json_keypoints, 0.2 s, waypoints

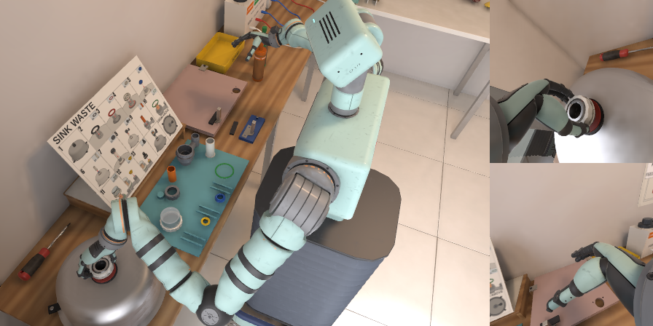R 421 -403 1057, 52 63 -58, 77 -64 0, 81, tips 13 -10 103, 18 89 104, 3 90 105. L 464 424 913, -2 2 -100, -57 -82 -1, 49, tips 13 -8 105, 20 -70 105, 5 -69 105. Base. Camera 30 681 1839, 19 -61 -77, -93 -37 6
{"right": {"points": [358.7, -478.9, 1126.3, 382.8, -371.2, 1057.3, 460.1, -435.6, 1057.2], "thumb": [12.7, -10.4, 103.3], "index": [17.8, 89.0, 104.3], "middle": [3.4, 89.6, 105.3]}, "left": {"points": [466.7, 421.4, 1032.7, 444.5, 395.6, 912.6, 484.1, 452.1, 913.0], "thumb": [13.3, -7.8, 104.5], "index": [19.8, -69.8, 105.3], "middle": [5.1, -68.9, 105.3]}, "base": [0.0, 0.0, 0.000]}

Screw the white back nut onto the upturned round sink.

{"right": {"points": [358.5, -478.8, 1126.4, 382.7, -371.2, 1057.4, 460.0, -435.6, 1057.4], "thumb": [12.6, -10.3, 103.3]}, "left": {"points": [466.1, 421.6, 1026.4, 448.3, 401.8, 906.3, 479.4, 446.1, 906.6], "thumb": [14.2, -29.7, 101.5], "index": [19.1, -58.3, 104.3], "middle": [4.6, -57.6, 103.3]}, "base": [0.2, -0.1, 0.000]}
